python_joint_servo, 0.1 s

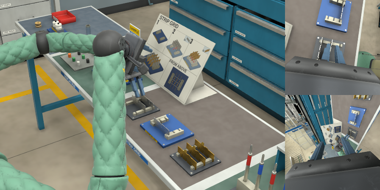R joints 71 62 -17 119 87 -90 -62, 660 -384 430, 72 41 -55, -55 -14 -82, 56. L joints 84 30 -76 96 -81 69 -23, 814 -64 85, 4 -57 -82, -100 -7 0, 16. Torso joints 502. Camera 108 -1406 1026, 40 75 -53, 88 -47 0
right.servo_j([1.236, 1.075, -0.302, 2.071, 1.514, -1.577, -1.087])
right.gripper.move(0.056)
left.servo_j([1.471, 0.528, -1.319, 1.677, -1.417, 1.202, -0.395])
left.gripper.move(0.016)
torso.move(0.502)

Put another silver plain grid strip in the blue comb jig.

right.servo_j([1.228, 1.078, -0.300, 2.073, 1.514, -1.572, -1.089])
left.servo_j([1.459, 0.545, -1.325, 1.682, -1.417, 1.196, -0.411])
torso.move(0.504)
